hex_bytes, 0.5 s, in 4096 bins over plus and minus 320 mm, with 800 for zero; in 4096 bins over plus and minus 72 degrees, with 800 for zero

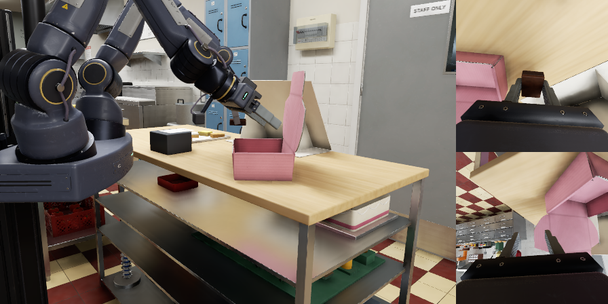R 94 92 794, 76 58 31, -38 1 92, 53. L 33 138 1223, 23 97 0, 2 0 100, 41. Base. Camera 1103, 0 20 98, 100 -1 0

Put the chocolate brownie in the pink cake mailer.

8017FE8008008008008416E14A18448017F680CA66800800800
